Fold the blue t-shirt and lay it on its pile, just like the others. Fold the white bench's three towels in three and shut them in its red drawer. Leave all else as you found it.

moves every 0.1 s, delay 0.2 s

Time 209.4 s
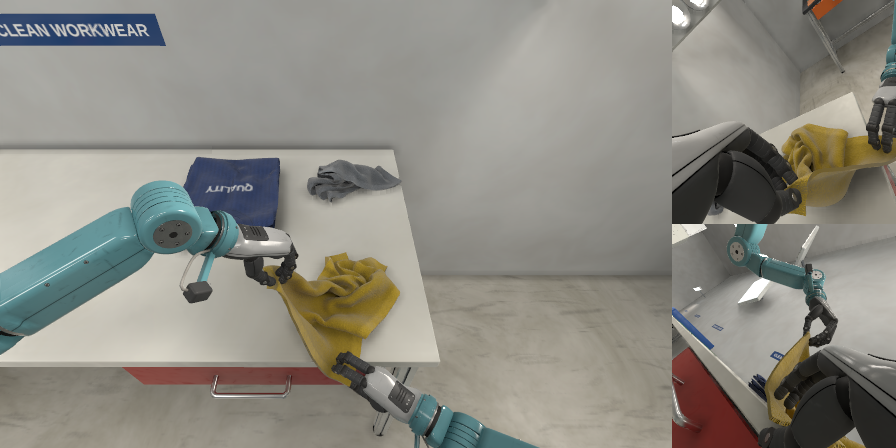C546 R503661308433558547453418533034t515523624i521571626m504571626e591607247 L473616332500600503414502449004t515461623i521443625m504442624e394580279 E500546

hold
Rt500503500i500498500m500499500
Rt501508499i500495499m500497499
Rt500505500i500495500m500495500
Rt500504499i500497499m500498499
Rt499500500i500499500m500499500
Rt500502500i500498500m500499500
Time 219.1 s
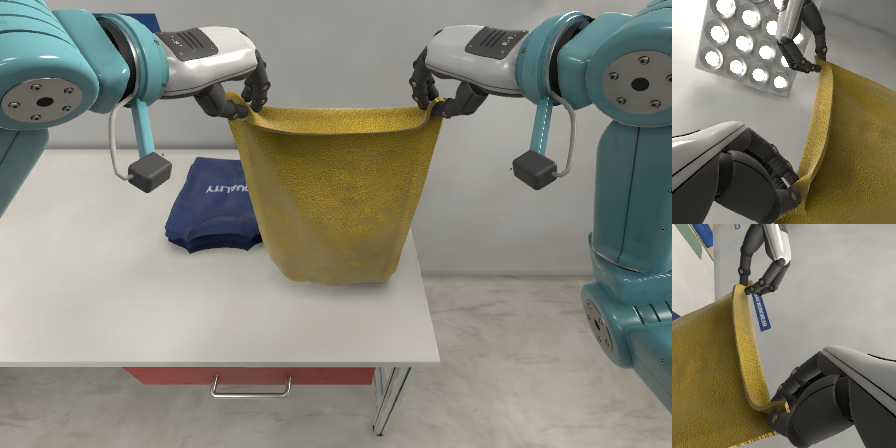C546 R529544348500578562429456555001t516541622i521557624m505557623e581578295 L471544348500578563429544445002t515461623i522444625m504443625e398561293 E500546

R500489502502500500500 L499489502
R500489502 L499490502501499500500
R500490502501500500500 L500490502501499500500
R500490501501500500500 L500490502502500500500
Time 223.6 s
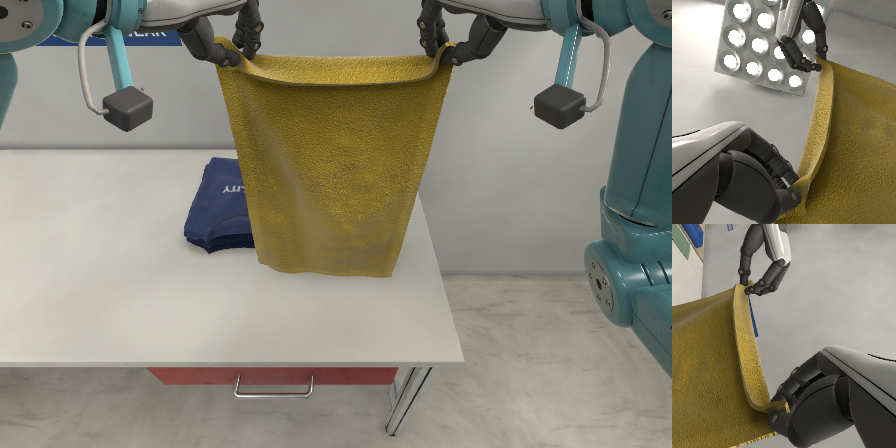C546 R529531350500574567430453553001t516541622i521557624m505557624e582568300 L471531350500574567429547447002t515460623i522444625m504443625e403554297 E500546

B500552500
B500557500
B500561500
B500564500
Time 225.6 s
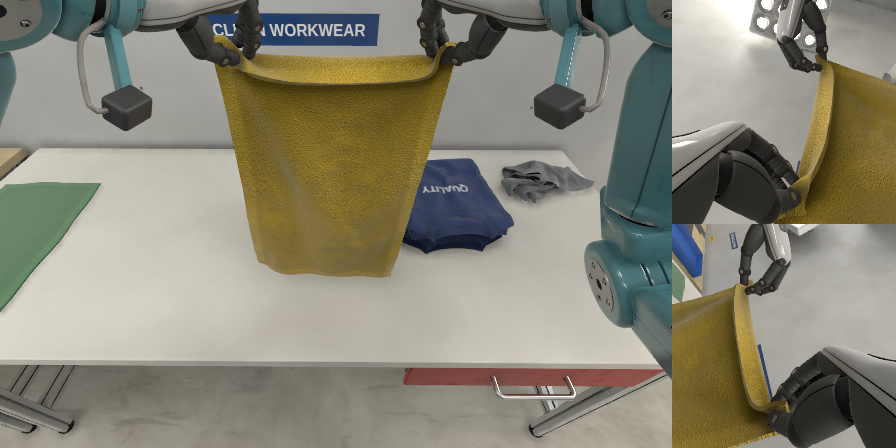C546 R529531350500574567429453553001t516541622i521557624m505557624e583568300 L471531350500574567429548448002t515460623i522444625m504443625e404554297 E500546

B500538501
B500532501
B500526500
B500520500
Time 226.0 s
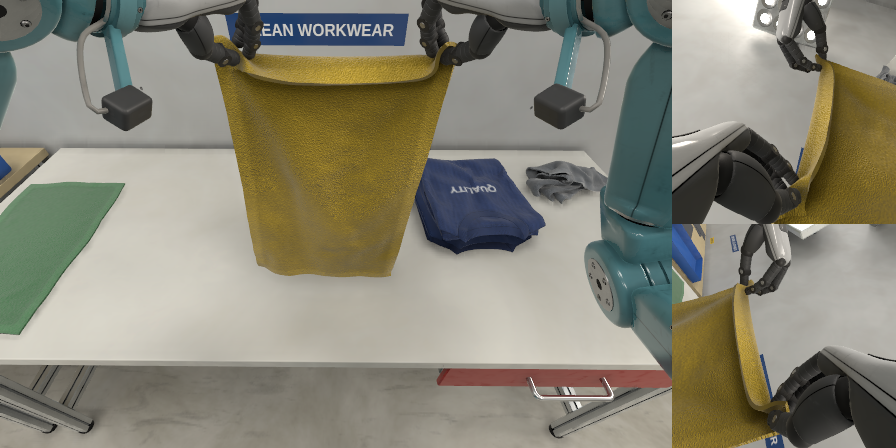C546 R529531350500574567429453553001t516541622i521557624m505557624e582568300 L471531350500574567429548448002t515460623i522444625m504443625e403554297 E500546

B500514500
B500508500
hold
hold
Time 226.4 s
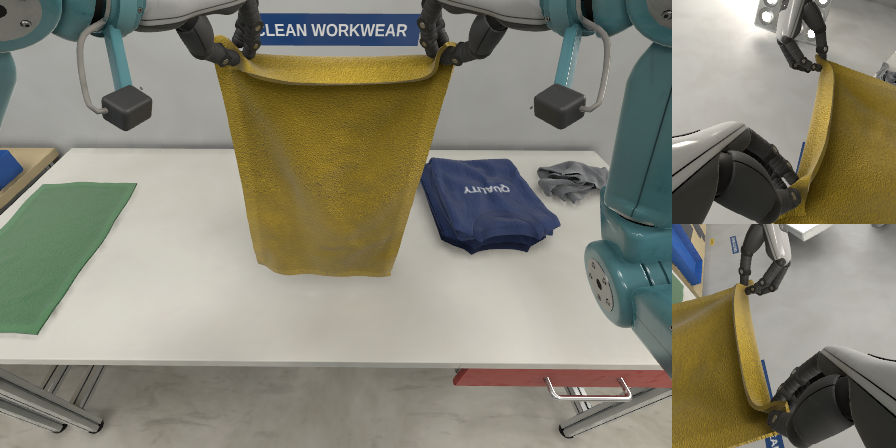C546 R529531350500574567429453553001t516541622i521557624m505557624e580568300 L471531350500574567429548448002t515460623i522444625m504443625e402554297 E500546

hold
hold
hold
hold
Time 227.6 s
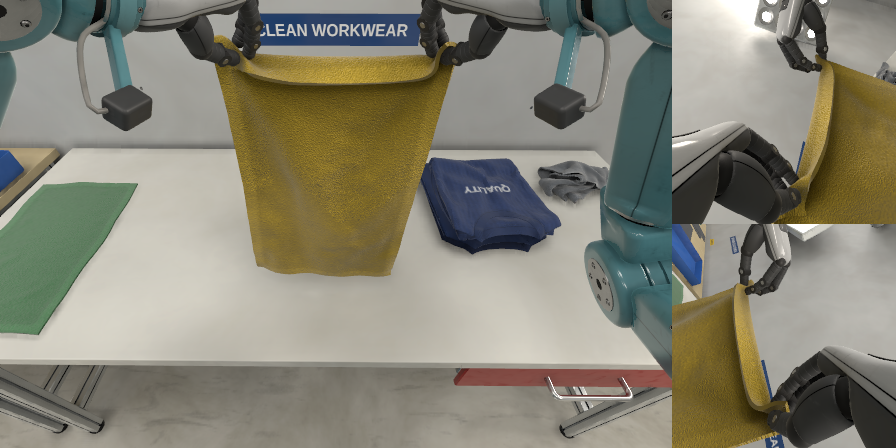C546 R529531350500574567430453553001t516541622i521557624m505557624e580568300 L471531350500574567429548448002t515460623i522444625m504443625e401554297 E500546

hold
hold
hold
hold
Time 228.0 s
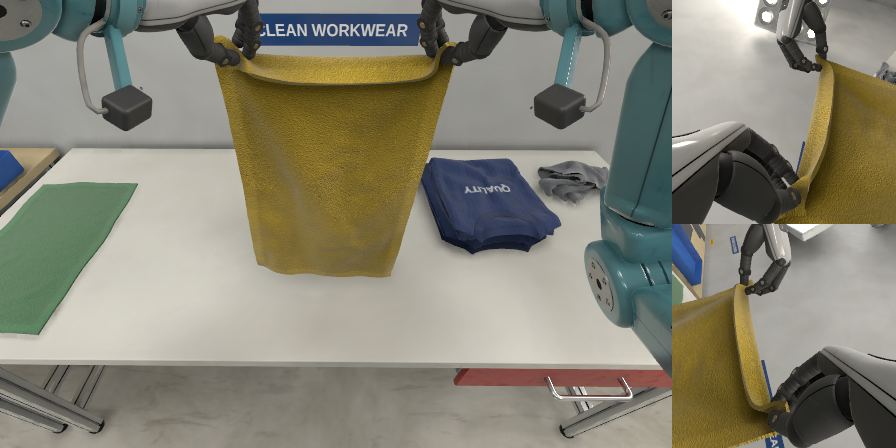C546 R529531350500574567430453553001t516541622i521557624m505557624e580568300 L471531350500574567429548448002t515460623i522444625m504443625e401554297 E500546

hold
R499500497499500500500 L499500497499500500500
R499500493498500499500 L499500493498501501500
R499499491498499499500 L499499492498501501500
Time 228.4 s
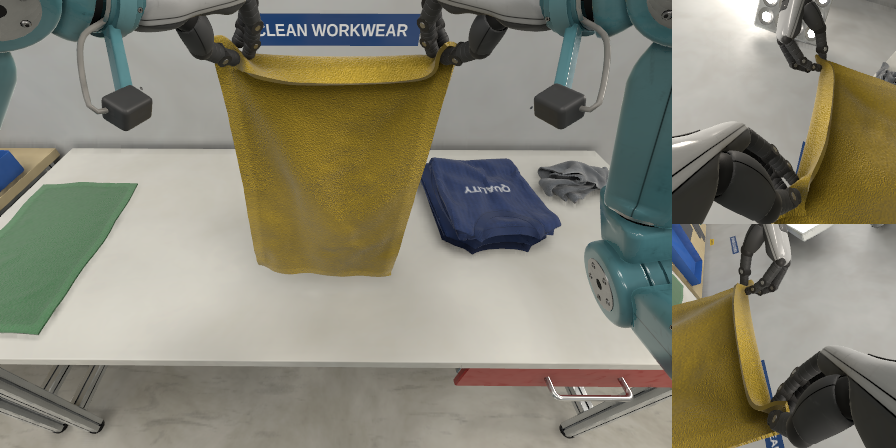C546 R529531350500575567430453553001t516541622i521557624m505557624e580568300 L471531350500574567429547447002t515460623i522444625m504443625e401554297 E500546

R499499491498499500500 L498499492498501500500
R499500492498499500500 L498500492498501500500
R498500492497499499500 L498500491498501501500
R498500491 L499500491497501501500
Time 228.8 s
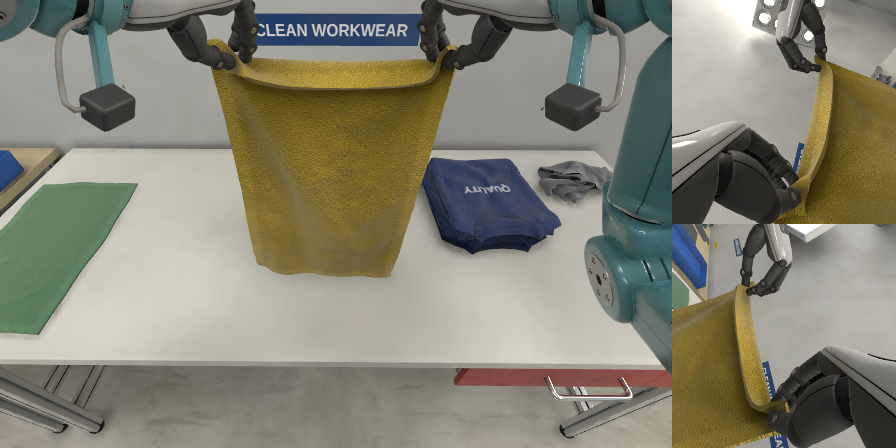C546 R529531347500576564429455553001t516541622i521557624m505557624e579567301 L471531347501576565428545447002t515460623i522444625m504443625e400553297 E500546

R499500490497499499500e505493501 L499500491497501501500
R499500490497499499500e508491501 L498500490497501501500
R499499490497499500500e508490501 L498499490497501501500
R498500489497499500500e506491501 L498500489497501501500
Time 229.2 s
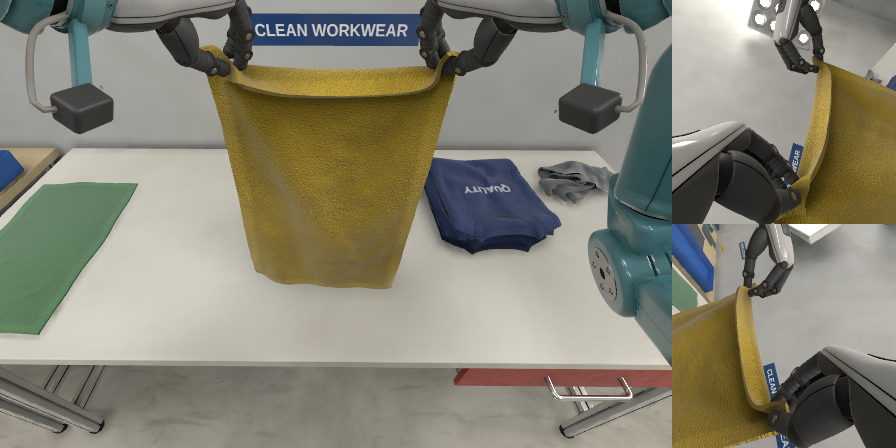C546 R528531342500579561427458554001t516541622i521557624m505557624e581564302 L470531342500579561427542446002t515460623i522444625m504443625e399552297 E500546

R498500488497499499500e506491501 L498500489497501500500
R498500488496499499500e505490501 L498500488496501500500
R499500487496499499500e506490501 L498500488496501501500
R499500486496499499500e507488501 L498500487496501501500
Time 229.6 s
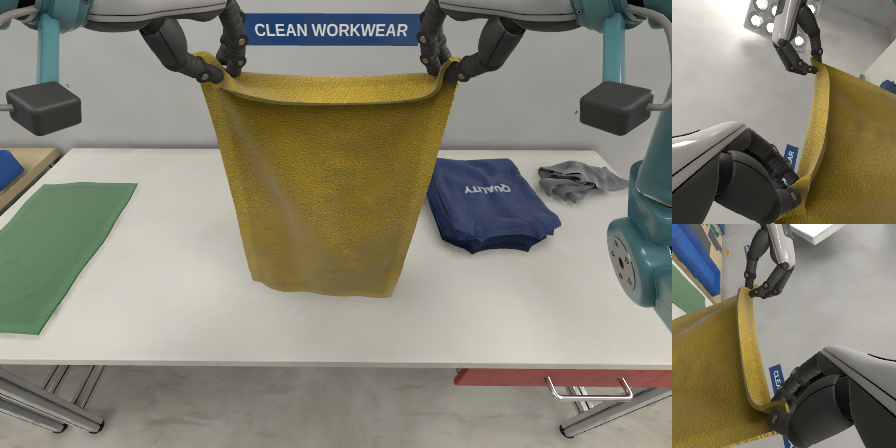C546 R527531338500582558426461555001t516541622i521557624m505557623e583562302 L469531338501581558426540446002t515461623i522444625m504443625e399551297 E500546

R498501486496499499500e511486500 L498501486496502501500
R498500486495498499500e513484499 L499500486496502501500
R499500485495498499500e512484498 L499500485495502502500
R499501484495498499500e510485498 L499500484495502501500
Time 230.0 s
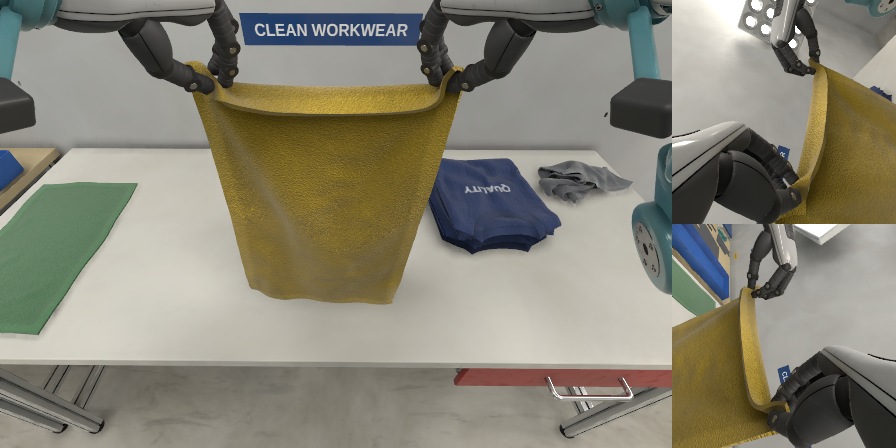C546 R527531332500585553425465556001t516541622i521557624m505557623e586556302 L469531332501585553424535445002t515461623i522444625m504443625e398549296 E500546

R498501483495498499500e511484498 L498501483495502501500
R498501482494499499500e512482497 L498502483494502502500e494490498
R499501481494498499500e511482496 L499501482494502502500e491486496
R500502480494497499500e511484496 L499502480493503501500e492488494
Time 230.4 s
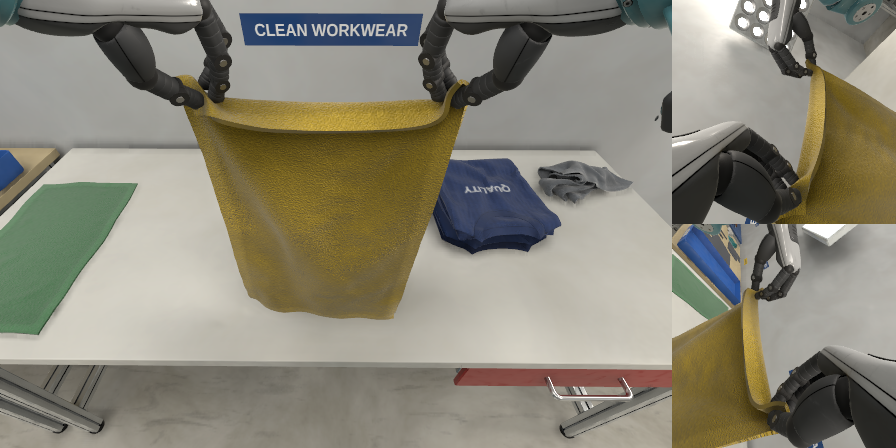C546 R526532324500589546423471557001t516541622i521557624m505557623e592548301 L468532324501589546422529445003t515461623i522444625m504443625e397546296 E500546

R500503479493497499500e512485495 L499503479493503501500e491489494
R499506477492496499500e514483493 L499506477492504501500e490490492
R499508475492496499500e517483490 L499508475492504502500e492493495
R500511474491496498500e519484488 L500511474492504502500e496498498
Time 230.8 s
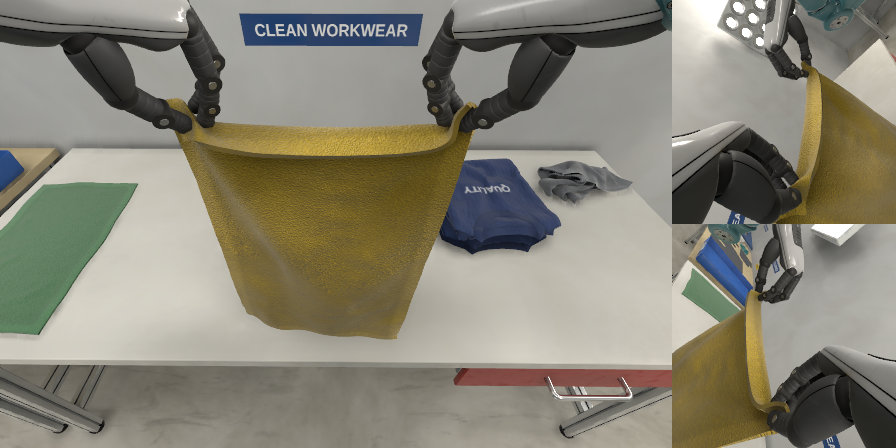C546 R526533316500592538420477556001t516541622i521557624m505557623e596543300 L468533316501592538419523446003t515461623i522444625m504443625e394542295 E500546

R501513475491496498500e519485487 L500513475491504501500
R501515478491495499500 L500515478491505501500
R500516483491495499500 L500516483491505502500
R500519491492497499500 L500519491492503502500
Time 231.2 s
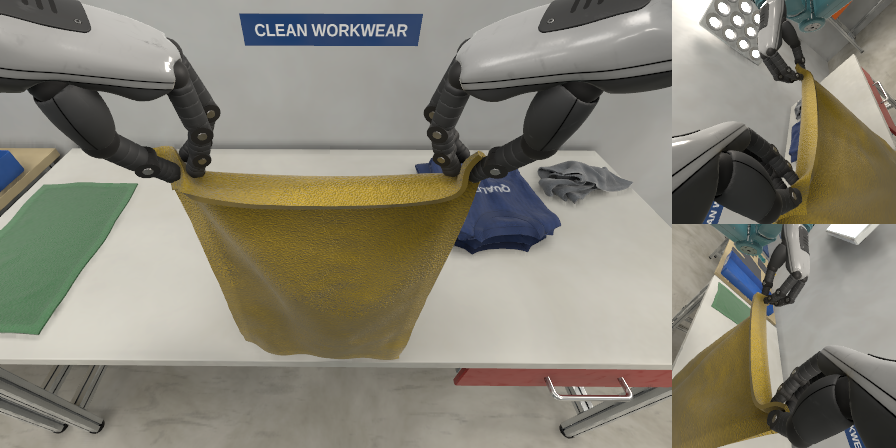C546 R526539303500597525416487552001t516541622i521557624m505557623e604536294 L468539304501597525415514449002t516461623i522444625m504443625e391541292 E500546

R500521498493498499500 L500522498493502501500
R500526503494499500500 L500526503494501500500
R500529506495499500500 L500529506495501500500
R500531508496500500500 L500531508496500500500
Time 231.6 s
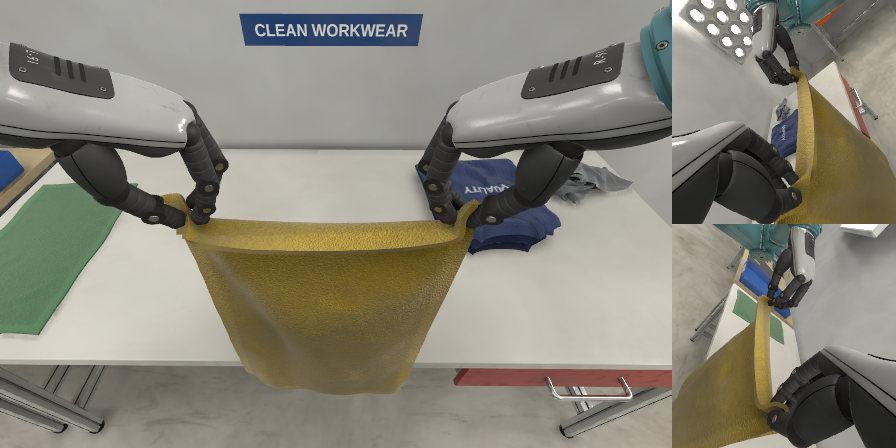C546 R525547301500599516414492551001t516541622i521557624m505557623e605540294 L468547301500599516413508451002t516461623i522444625m504443625e391545291 E500546

R500530509496500500500 L500530509496500500500
R500527510497500500500 L500526511497499500500
R501523512498501500500 L500523513498499500500
R501520516498502500500 L500520516498499500500
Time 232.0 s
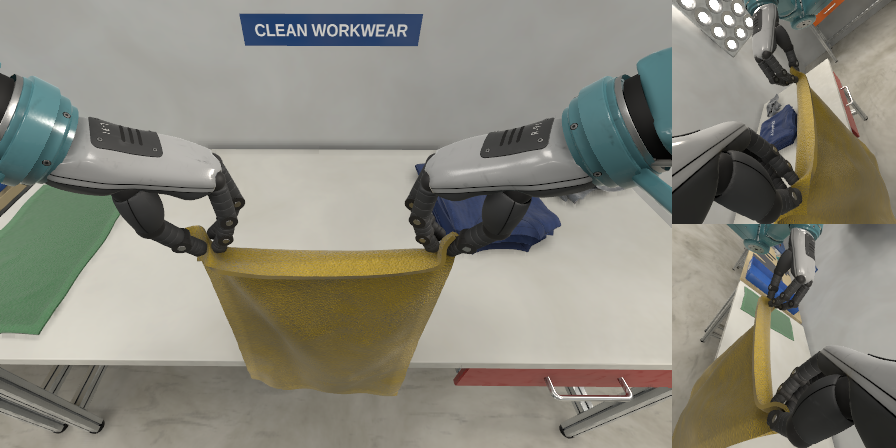C546 R525561304500600509414496551001t516541622i521557624m505557623e608552290 L468561305500600509413505451002t516461623i522444625m504443625e388557287 E500546

R501518518498502500500 L500517517498499500500
R500511513 L500510512
L500504505500499500500
hold
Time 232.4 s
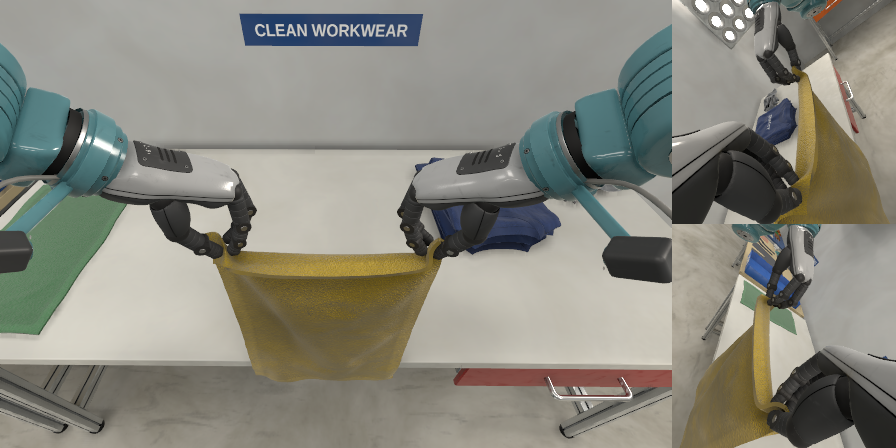C546 R526568311500600506415497553001t516541622i521557624m505557623e609557288 L468568311500600506414503450002t516461623i522444625m504443625e388561285 E500546

hold
hold
hold
L500499500
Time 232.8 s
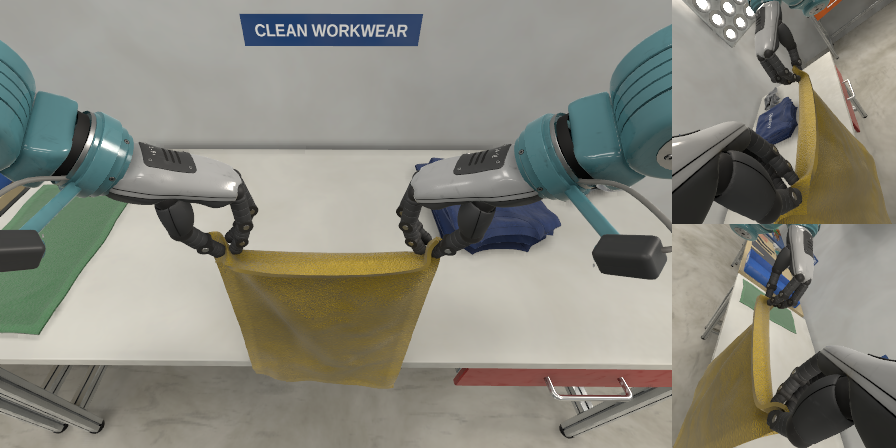C546 R526568311500600506415497553001t516541622i521557624m505557623e609557288 L468568311500600506414504449002t516461623i522444625m504443625e388561285 E500546

hold
L500499500
hold
hold
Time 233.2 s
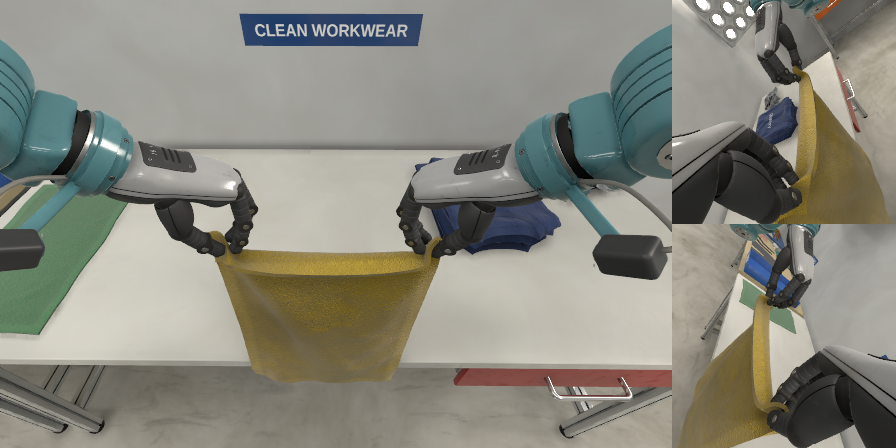C546 R526568311500600506415497553001t516541622i521557624m505557623e609557288 L468568311500600506414503449002t516461623i522444625m504443625e388561285 E500546

hold
R500506511499501500500 L500506511
R500513523 L500513523499499500500
R501516530498502500500 L500516529498498500500
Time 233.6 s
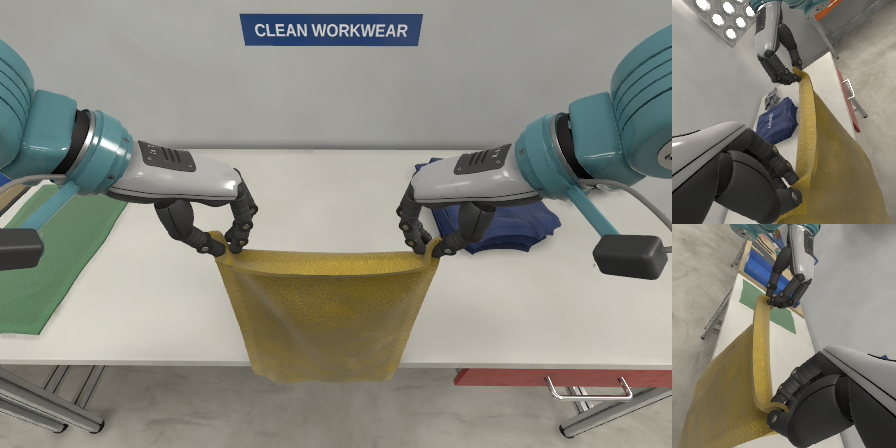C546 R526568311500600506415497553001t516541622i521557624m505557623e609557288 L468568312500600506414504449002t516461623i522444625m504443625e388561285 E500546

R501515531498502500500 L501515531498498500500
R501514531499502500500 L501514531499498500500
R500513531499502500500 L500513531499498500500
R500513531499502500500 L500513531499499500500
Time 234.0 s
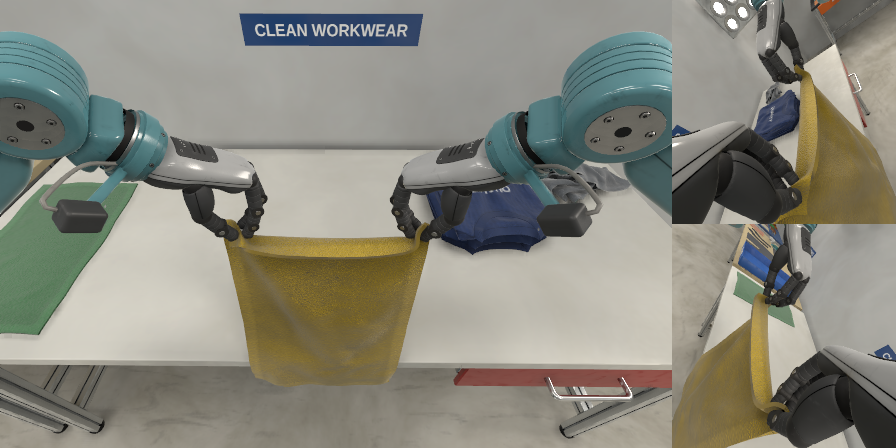C546 R526576325500600503417498555001t516541622i521557624m505557623e606561289 L468575326500600503416502446002t516461623i522444625m504443625e391565287 E500546

R501513531499502500500 L500513531499498500500
R501513529499501500500 L501513530499498500500
R500513528499502500500 L500512528499498500500
R500513526500503500500 L500512526500498500500
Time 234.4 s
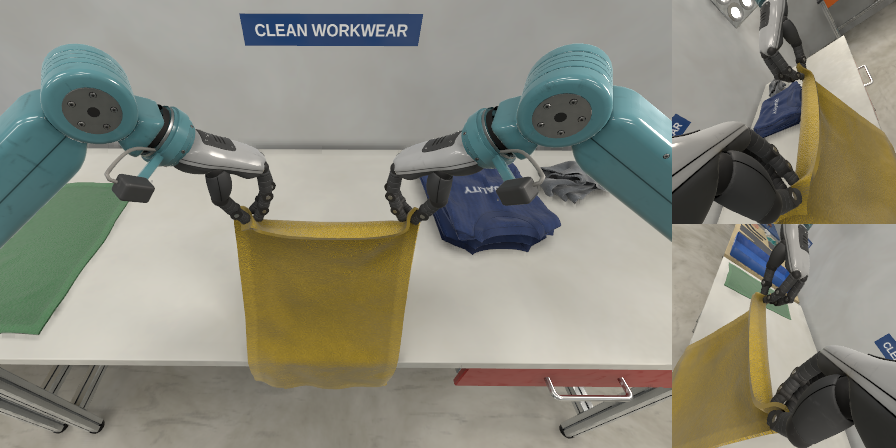C546 R526580337500600501418500557001t516541622i521557624m505557623e603562291 L468581337500600501417501445002t516461623i522444625m504443625e395566289 E500546

R500512524501503500500 L500512524501497500500
R501512522502504500500 L500512523502496500500
R501512522503504501500 L500512522503496500500
R500512522503504501500 L500512521503496500500
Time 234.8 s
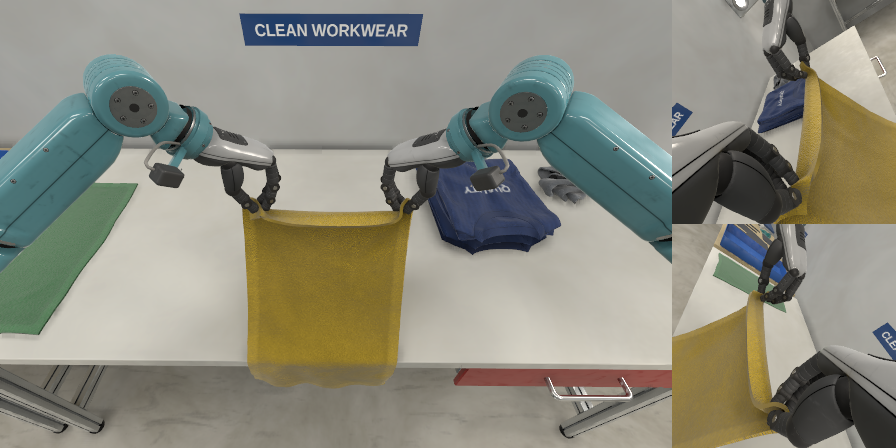C546 R526586347500600501420500560001t516541622i521557624m505557623e599564293 L468586348500600501419500442002t516461623i522444625m504443625e399567291 E500546

R500511521502503500500 L500511521503496499500
R500510520502503500500 L500510521502496499500
R501510520502504500500 L500510520502497500500
R501510519502504500500 L501509519502497500500
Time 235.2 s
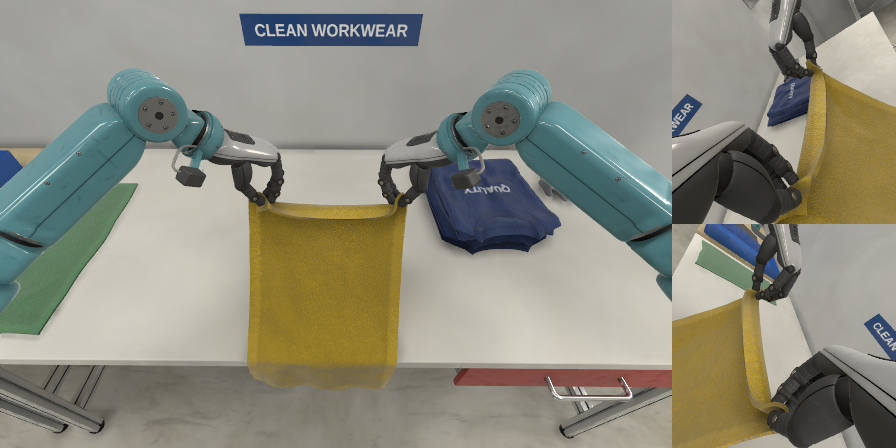C546 R526591358500600504424497565001t516541622i521557624m505557623e595566295 L468591359501600504423503436002t515461623i522444625m504443625e403569293 E500546

R500509518502503500500 L500509518502497500500
R500509517502503500500 L500509517502497500500
R500508516502503500500 L500508516502497500500
R501508516502503500500 L500507515502497500500
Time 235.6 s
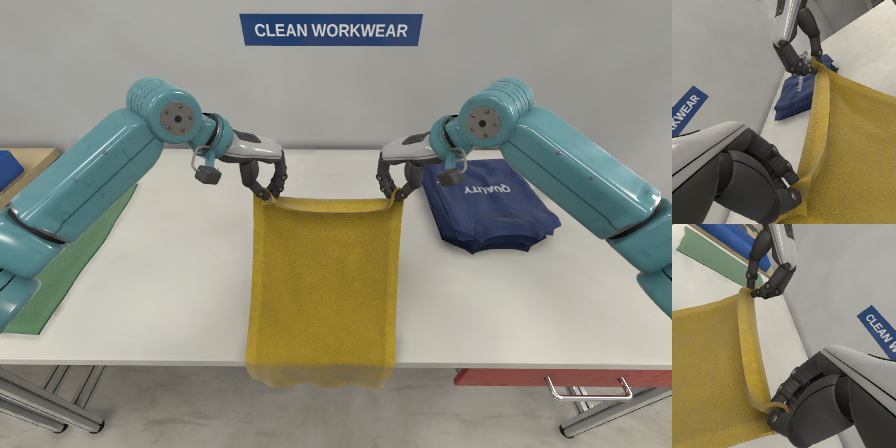C546 R526595365500600506427496568001t516541622i521557624m505557623e592567296 L468595366501600506425505434002t515461623i522444625m504443625e406570295 E500546

R500507515502502500500 L500507515502497500500
R500507514502502500500 L500507514502498500500
R500506513502502500500 L500507514502498500500
R500506513501502500500 L500506513501498500500
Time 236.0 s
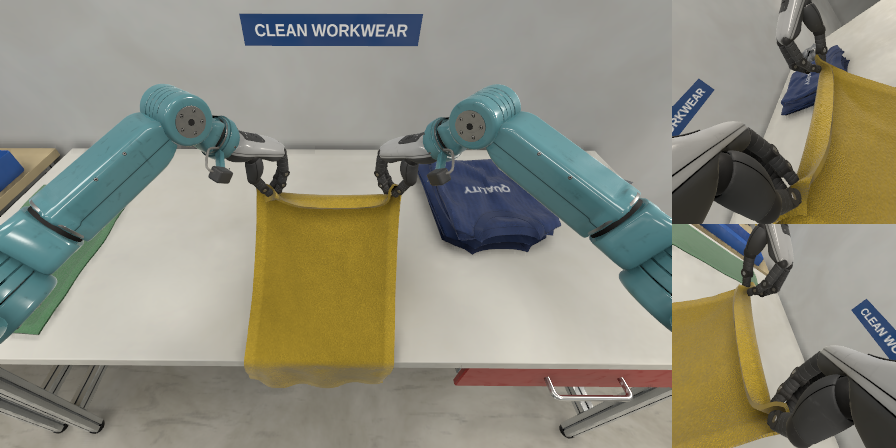C546 R526599372500600509430494571001t515541622i521557624m505557623e588568298 L469599373501600509428507431002t515461623i522444625m504443625e410570296 E500546

R501506512501503500500 L500506512501498500500
R501506511 L500505511501498500500
R500505511501502500500 L500505511501498500500
R500504510502502500500 L500504510502498500500
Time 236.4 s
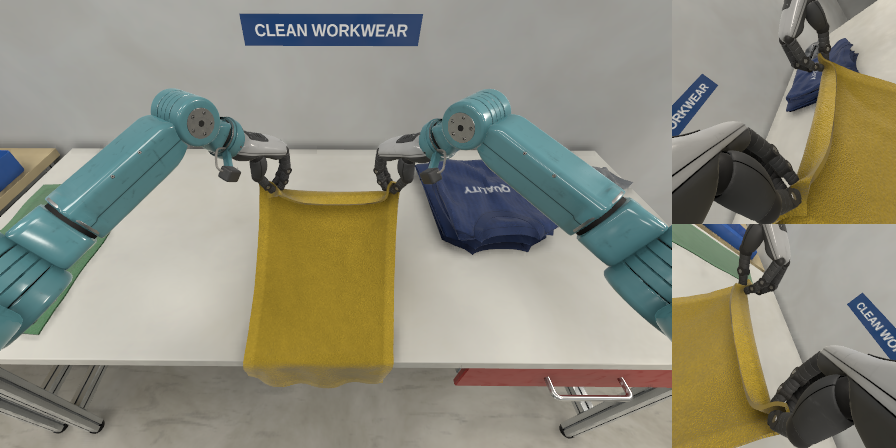C546 R526601377500599510432493573001t515541622i521557624m505557623e586568299 L469601378500599510430508429002t515461623i522444625m504443625e413570298 E500546

R500504510 L500505509502498500500
R500504509501501500500 L500505509501498500500
R500504509501502500500 L500504509
R501504508 L500503508501499500500
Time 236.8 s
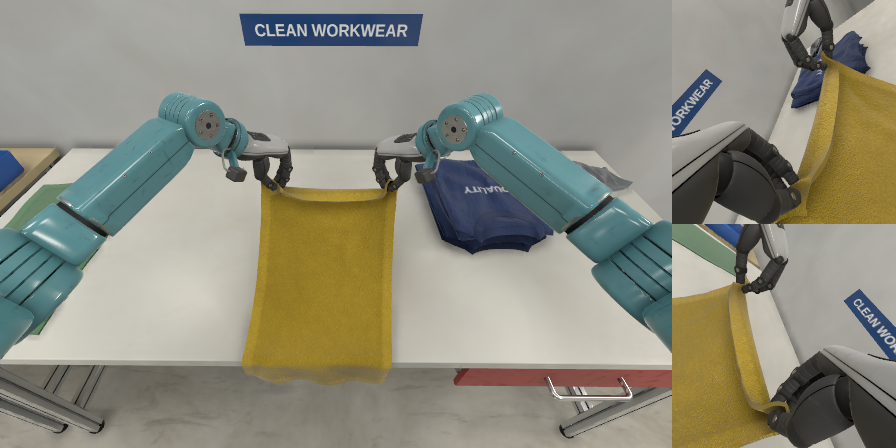C546 R526603381500599512433491574001t515541622i521557624m505557623e583568300 L469603382500599512432509427002t515461623i522444625m504443625e415570299 E500546

R500503508501501500500 L500503508501498499500
R500503508501501500500 L500503508
R500503507501502500500 L500503508501499500500
R500503507 L500503507
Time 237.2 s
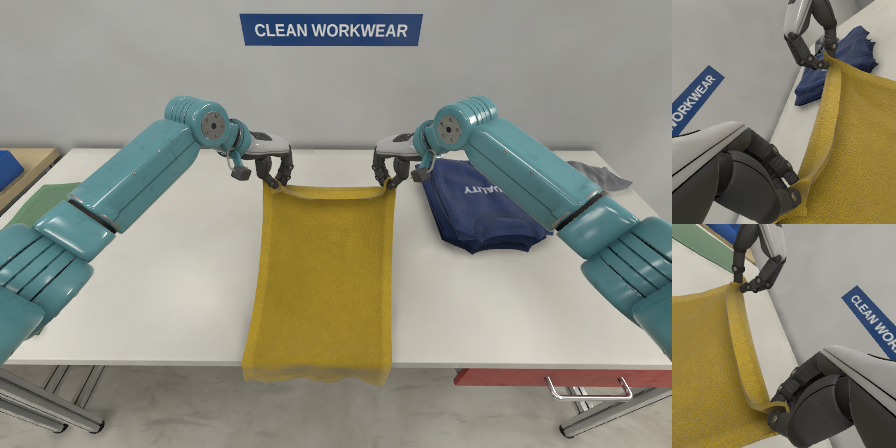C546 R526605385500599513435491575001t515541622i521557624m505557623e580568301 L469605386501599513434510426002t515461623i522444625m504443625e418570300 E500546

R501503506501501500500 L500503506501499500500
R501502504 L500502504
hold
hold
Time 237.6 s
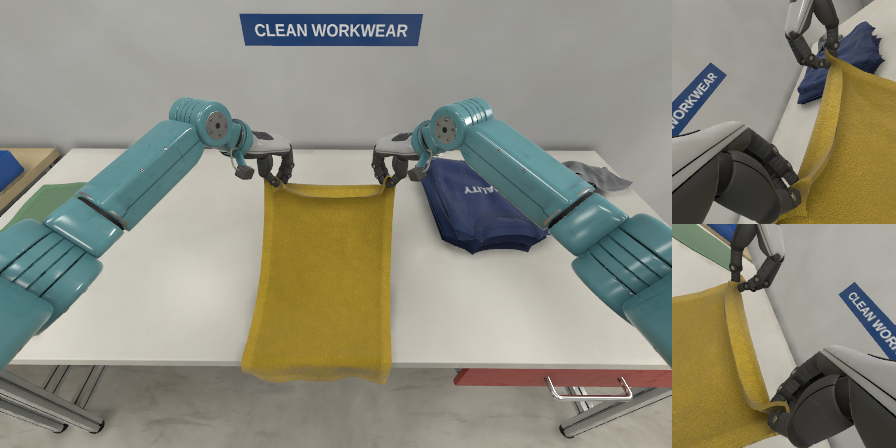C546 R527606388501599514436490576001t515541622i521557624m505557623e578567301 L469606388501599514435511425002t515461623i522444625m504443625e421569301 E500546

R500500500
hold
hold
hold
